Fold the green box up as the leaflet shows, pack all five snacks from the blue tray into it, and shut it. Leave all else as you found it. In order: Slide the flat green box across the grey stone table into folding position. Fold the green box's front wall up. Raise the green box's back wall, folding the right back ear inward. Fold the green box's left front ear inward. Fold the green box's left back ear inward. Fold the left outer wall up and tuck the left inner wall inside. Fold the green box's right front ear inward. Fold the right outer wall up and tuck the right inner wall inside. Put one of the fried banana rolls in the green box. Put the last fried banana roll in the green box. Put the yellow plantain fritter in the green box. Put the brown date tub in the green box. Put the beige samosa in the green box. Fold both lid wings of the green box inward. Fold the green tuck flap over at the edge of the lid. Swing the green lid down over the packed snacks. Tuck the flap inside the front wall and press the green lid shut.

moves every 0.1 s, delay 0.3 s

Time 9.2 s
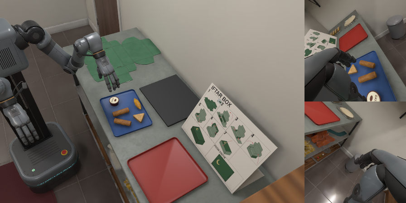C547 R364733428500600500562500421096t517487622i529606623m506607625r482607621e268692407 L439735506500600501439499579096t517513622i529394623m506393625r482393621e377751562

hold
hold
B500500501
B500500504
B500500510
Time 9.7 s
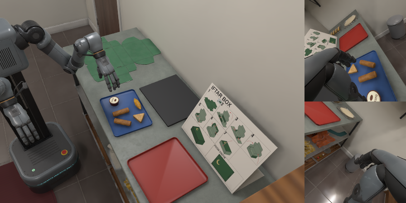C547 R364733428500600500562500421096t517487622i529606623m506607625r482607621e268692407 L439735507500600501439499579096t517513622i529394623m506393625r482393621e377751562

B501500517
B501500524
R501500501 L501500501 B501500530
B501500536
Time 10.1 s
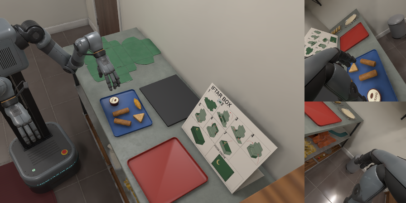C547 R366733430500600500564500423096t517487622i529606623m506607625r482607621e271692406 L439735510500600501437499577096t517513622i529394623m506393625r482393621e376751565

B502500541
L500500501 B502500546
R501500500 B502500552
B502500557
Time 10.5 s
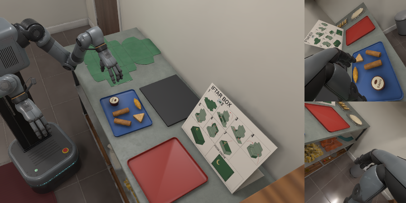C547 R377733438500600500572500430096t517487622i529606623m506607625r482607621e285692405 L441735526500600501429499570096t517513622i529394623m506393625r482393621e373751573

B502500562
B502500565
L499500501 B503500570
R500500501 B503500573
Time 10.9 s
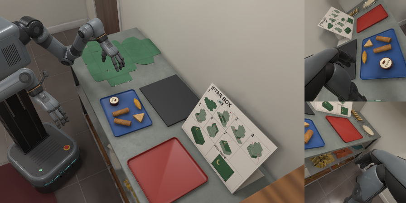C547 R392733454500600500582500443096t517487622i529606623m506607625r482607621e307692405 L441735551500600501418499557096t517513622i529394623m506393625r482393621e365751586

B503500576
B503500578
B503500581
B503500583
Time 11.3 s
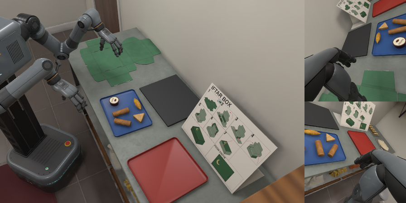C547 R408733477500600500593500463096t517487622i529606623m506607625r482607621e335692411 L433735583500600501407499538096t517513622i529394623m506393625r482393621e352752600

B503501584
B503501585
B503501587
B503501587
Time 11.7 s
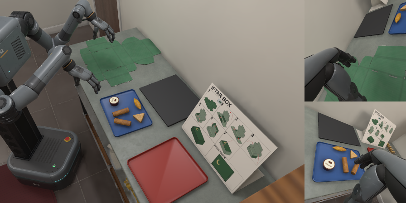C547 R418733507500600500599500486096t517487622i529606623m506607625r482607621e364692425 L417735615499600500401499514096t517513622i529394623m506393625r482393621e334752612

L499500501 B503501585
B503501584
B503501582
B503501580
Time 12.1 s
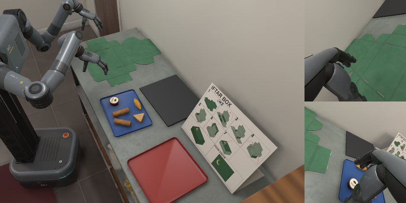C547 R421733540500600500599500512096t517487622i529606623m506607625r482607621e390692446 L392735645499600500401499488096t517513622i529394623m506393625r482393621e312752620

B502501577
B502501573
L500499499 B502501571
B502501567
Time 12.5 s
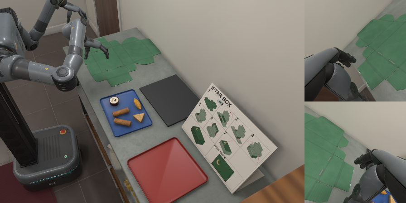C547 R416733570500600500593500536096t517487622i529606623m506607625r482607621e408692472 L362736665499600500406499465096t517513622i529394623m506393625r482393621e291752622

B502501563
B502501557
B502501553
B502501547
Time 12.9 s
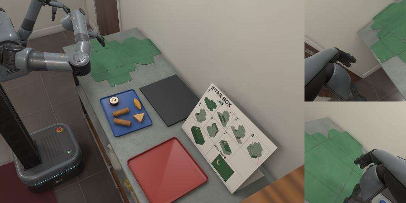C547 R405733594500600500584500554096t517487622i529606623m506607625r482607621e418692497 L334735676499600500416499446096t517513622i529394623m506393625r482393621e273752619

L501500499 B501501542
R501500499 B501501536
B501501531
L500499500 B500501525
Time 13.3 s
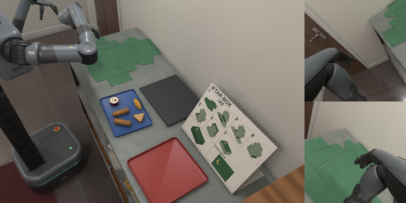C547 R396733610500600500575500566096t517487622i529606623m506607625r482607621e422692515 L313735680499600500425499434096t517513622i529394623m506393625r482393621e261752615

R500500499 B500501519
B500501513
R501499499 L501500499 B500501506
hold
